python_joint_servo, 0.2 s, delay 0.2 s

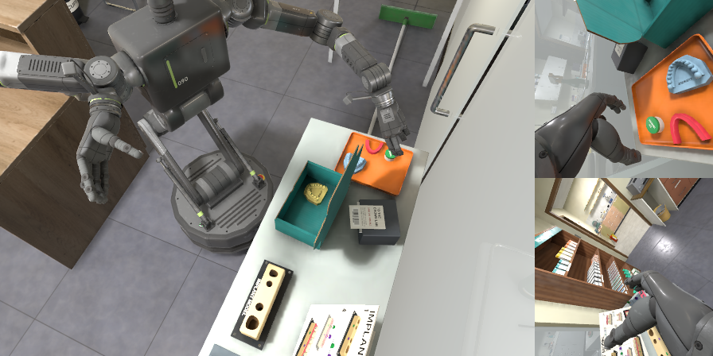R joints 12 130 22 137 -114 82 21, 404 -366 522, 99 -2 -10, -6 -93 -36, 96, tips 15 -12 123, 21 106 124, 4 106 125, -13 107 122, -28 104 102. L joints 46 54 -40 88 54 -52 -30, 592 384 101, 34 37 -87, -73 68 0, 82, tips 16 2 124, 23 -95 125, 7 -96 125, -10 -40 66, -22 -39 59. Torso joints 303. Base. Camera 900 -376 1135, -41 30 -86, 67 74 -5
right.servo_j([0.208, 2.264, 0.380, 2.388, -1.990, 1.432, 0.365])
right.gripper.move(0.096)
right.move_thumb(0.015, -0.012, 0.123)
right.move_index(0.021, 0.106, 0.124)
right.move_middle(0.004, 0.106, 0.125)
right.move_ring(-0.013, 0.107, 0.122)
right.move_little(-0.028, 0.104, 0.102)
left.servo_j([0.798, 0.945, -0.705, 1.529, 0.947, -0.916, -0.519])
left.gripper.move(0.082)
left.move_thumb(0.016, 0.002, 0.124)
left.move_index(0.023, -0.095, 0.125)
left.move_middle(0.007, -0.096, 0.125)
left.move_ring(-0.010, -0.040, 0.066)
left.move_little(-0.022, -0.039, 0.059)
torso.move(0.303)
base.move(0.000, 0.000, 0.000)

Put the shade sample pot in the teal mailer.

left.servo_j([0.751, 0.921, -0.716, 1.489, 0.920, -0.848, -0.526])
left.gripper.move(0.053)
left.move_thumb(0.015, -0.014, 0.124)
left.move_index(0.023, -0.079, 0.125)
left.move_middle(0.007, -0.080, 0.125)
left.move_little(-0.021, -0.039, 0.059)
